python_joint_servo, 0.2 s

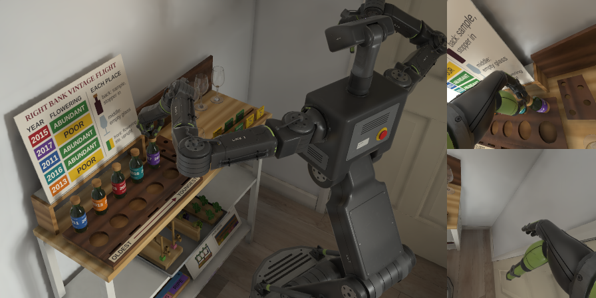R joints 102 78 -61 129 -96 105 -119, 365 -330 331, 0 0 -100, 96 -27 0, 96, tips 15 -12 123, 21 106 124, 4 106 125, -13 107 122, -28 104 102. L joints 100 82 -98 112 56 -80 74, 460 465 175, 1 2 -100, -75 -66 -2, 3, tips 15 -40 123, 23 -57 125, 6 -59 124, -10 -40 58, -21 -40 52. Torso joints 432. Base. Camera -748 1101 1256, 60 -47 -65, -59 -81 4
right.servo_j([1.781, 1.367, -1.058, 2.258, -1.679, 1.825, -2.073])
right.gripper.move(0.096)
right.move_thumb(0.015, -0.012, 0.123)
right.move_index(0.021, 0.106, 0.124)
right.move_middle(0.004, 0.106, 0.125)
right.move_ring(-0.013, 0.107, 0.122)
right.move_little(-0.028, 0.104, 0.102)
left.servo_j([1.752, 1.431, -1.705, 1.950, 0.970, -1.398, 1.290])
left.gripper.move(0.003)
left.move_thumb(0.015, -0.040, 0.123)
left.move_index(0.023, -0.057, 0.125)
left.move_middle(0.006, -0.059, 0.124)
left.move_ring(-0.010, -0.040, 0.058)
left.move_little(-0.021, -0.040, 0.052)
torso.move(0.432)
base.move(0.000, 0.000, 0.000)

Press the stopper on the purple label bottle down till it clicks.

left.servo_j([1.767, 1.417, -1.687, 1.958, 0.989, -1.429, 1.284])
left.gripper.move(0.009)
left.move_thumb(0.015, -0.033, 0.124)
left.move_index(0.023, -0.062, 0.125)
left.move_middle(0.006, -0.062, 0.125)
left.move_ring(-0.011, -0.042, 0.061)
left.move_little(-0.021, -0.040, 0.056)
